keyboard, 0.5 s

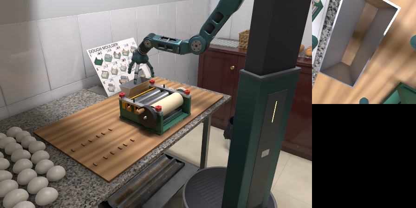R -105 523 1430, -9 99 8, 74 12 -66, 148, tips 0 -83 153, 72 41 152, -72 41 152. Base. Camera 644, -1 44 90, 100 1 0

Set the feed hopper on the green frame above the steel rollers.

> a8 f15 w15 i1 q4
